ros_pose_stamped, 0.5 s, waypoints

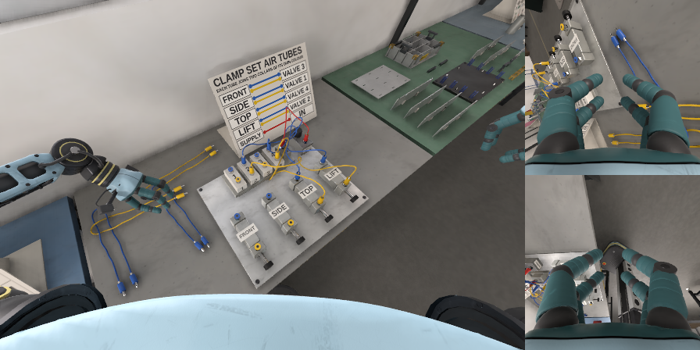R 444 -545 287, -8 12 -99, -83 -56 0, 25, tips 19 -20 131, 19 21 131, -19 20 131, -19 -21 131. L 359 287 133, -10 -63 -77, -9 78 -62, 25, tips 19 21 131, 19 -21 131, -19 -21 131, -19 20 131. Base. Head 2 57. Camera 123 1 655, 54 1 -84, 3 -100 0
right_pose: {position: {x: 0.4437, y: -0.5448, z: 0.2869}, orientation: {x: -0.882, y: 0.465, z: 0.065, w: 0.034}}
right_gripper: {position: 0.0249}
right_thumb: {thumb_x: 0.0186, thumb_y: -0.0203, thumb_z: 0.1312}
right_index: {index_x: 0.0186, index_y: 0.0208, index_z: 0.1312}
right_middle: {middle_x: -0.0186, middle_y: 0.0204, middle_z: 0.1311}
right_ring: {ring_x: -0.0186, ring_y: -0.0207, ring_z: 0.1311}
left_pose: {position: {x: 0.3588, y: 0.2869, z: 0.1330}, orientation: {x: 0.025, y: -0.940, z: 0.333, w: 0.065}}
left_gripper: {position: 0.0254}
left_thumb: {thumb_x: 0.0186, thumb_y: 0.0210, thumb_z: 0.1309}
left_index: {index_x: 0.0186, index_y: -0.0206, index_z: 0.1311}
left_middle: {middle_x: -0.0186, middle_y: -0.0207, middle_z: 0.1310}
left_ring: {ring_x: -0.0186, ring_y: 0.0204, ring_z: 0.1309}
base: {forward: 0.0000, left: 0.0000, turn_left: 0.000}
head: {pan: 0.027, tilt: 1.002}

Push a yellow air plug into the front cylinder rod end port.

right_pose: {position: {x: 0.4446, y: -0.5451, z: 0.2864}, orientation: {x: -0.882, y: 0.465, z: 0.064, w: 0.033}}
right_gripper: {position: 0.0246}
right_ring: {ring_x: -0.0186, ring_y: -0.0204, ring_z: 0.1311}
left_pose: {position: {x: 0.4059, y: 0.2832, z: 0.1564}, orientation: {x: 0.553, y: -0.644, z: 0.482, w: 0.216}}
left_gripper: {position: 0.0250}
left_thumb: {thumb_x: 0.0186, thumb_y: 0.0209, thumb_z: 0.1309}
left_index: {index_x: 0.0186, index_y: -0.0201, index_z: 0.1311}
left_middle: {middle_x: -0.0186, middle_y: -0.0210, middle_z: 0.1309}
left_ring: {ring_x: -0.0186, ring_y: 0.0186, ring_z: 0.1307}
base: {forward: -0.0004, left: -0.0003, turn_left: 0.000}
head: {pan: 0.032, tilt: 1.003}
